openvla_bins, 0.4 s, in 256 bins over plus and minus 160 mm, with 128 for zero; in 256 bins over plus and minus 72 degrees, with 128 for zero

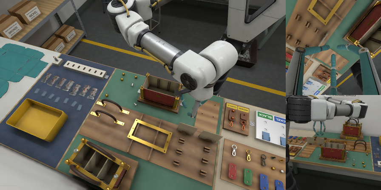R 194 59 638, 4 50 86, 23 -85 48, 25, tips 0 -19 199, 16 10 200, -17 10 200. Base. Camera 740, -4 -52 -86

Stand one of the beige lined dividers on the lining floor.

131 153 131 128 132 134 37 128 128 128 128 128 128 128 128 128 128 128 128
